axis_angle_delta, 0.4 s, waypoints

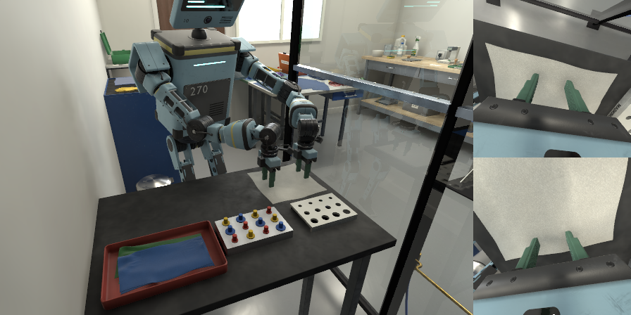R 532 -11 26, -1 0 -100, 95 -31 0, 52. L 578 152 26, -1 0 -100, 95 -30 -1, 52. Base. Camera 1225 -715 629, -70 55 -45, 62 78 -2

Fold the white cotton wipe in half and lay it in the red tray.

right position: -0.1 -0.1 -1.4; rotation: 0.71 -0.04 -0.71 0.7
left position: 0.5 -0.3 -1.3; rotation: -0.06 -0.03 -1.00 0.5
